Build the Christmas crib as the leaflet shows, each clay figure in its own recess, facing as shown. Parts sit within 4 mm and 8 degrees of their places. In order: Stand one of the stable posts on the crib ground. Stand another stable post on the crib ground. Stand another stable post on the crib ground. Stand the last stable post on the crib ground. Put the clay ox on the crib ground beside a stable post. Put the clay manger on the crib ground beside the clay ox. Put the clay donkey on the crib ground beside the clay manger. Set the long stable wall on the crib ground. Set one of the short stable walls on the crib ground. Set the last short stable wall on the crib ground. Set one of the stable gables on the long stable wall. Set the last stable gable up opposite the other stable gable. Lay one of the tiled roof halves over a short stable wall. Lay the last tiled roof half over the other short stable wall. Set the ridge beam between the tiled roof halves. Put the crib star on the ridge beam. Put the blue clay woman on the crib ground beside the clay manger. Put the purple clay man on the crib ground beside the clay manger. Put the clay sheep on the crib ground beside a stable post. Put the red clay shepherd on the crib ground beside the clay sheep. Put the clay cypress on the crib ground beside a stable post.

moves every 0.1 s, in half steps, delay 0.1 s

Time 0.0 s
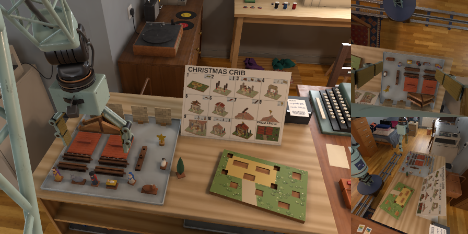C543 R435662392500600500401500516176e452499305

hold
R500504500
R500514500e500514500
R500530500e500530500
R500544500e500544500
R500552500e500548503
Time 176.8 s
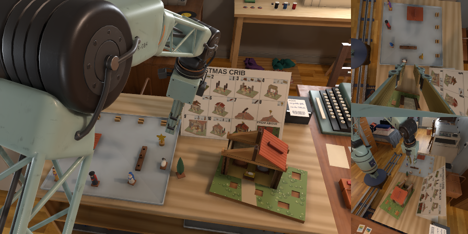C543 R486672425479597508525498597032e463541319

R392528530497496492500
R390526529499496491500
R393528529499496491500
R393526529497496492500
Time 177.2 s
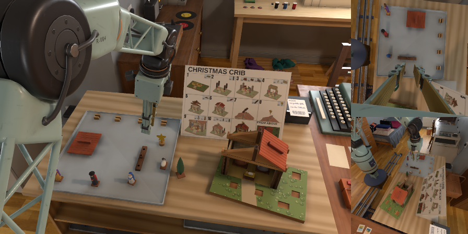C543 R464677431485599505522498597032e449542325

R393524532498496494500
R393524529498496494500
R390524529499496491500
R390524529499496491500
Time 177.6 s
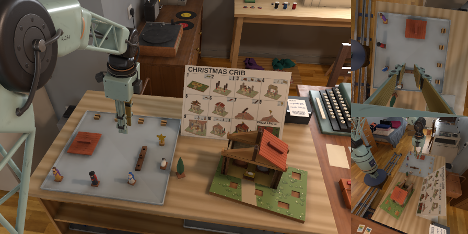C543 R445682437490600503520499598032e439544329

R390522529497496492500
R392522530498496494500
R390526531498496494500
R392528530499496496500
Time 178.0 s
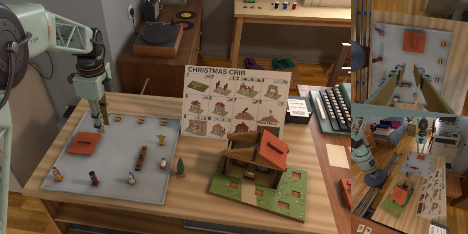C543 R419687444498600500517500599032e421551338

R400530529500498497500
R414534524502498499500
R434532517
R455534512501500502500
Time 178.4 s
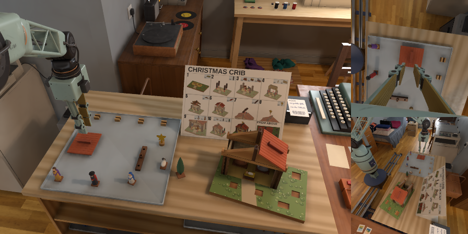C543 R402693448501600499515501599032e412556342

R476534507
R491536504
R498526501
hold
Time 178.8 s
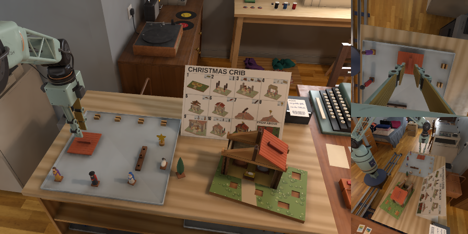C543 R398700450500600499516501599032e408561346

hold
hold
hold
R502514499
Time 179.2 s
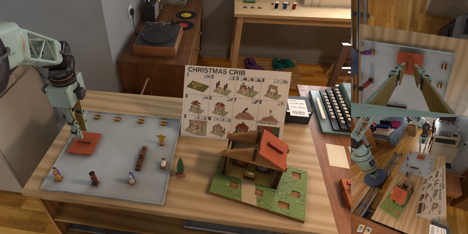C543 R398701449500600500516500599032e408561346

R503530500
R501548502
R500552500
R500544500
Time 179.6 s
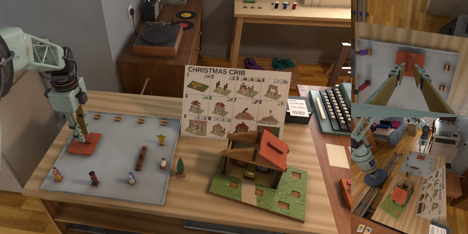C543 R398709449500600499516501599032e408564349

R500528500
R500514500
R500510500
hold
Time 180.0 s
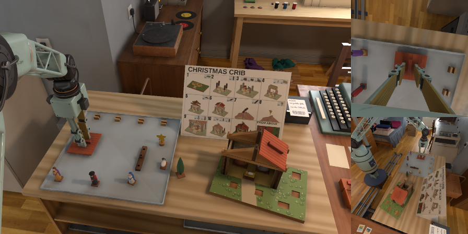C543 R398713450500600500516500599032e408566350

hold
R500500500500500500468
R500500500
hold
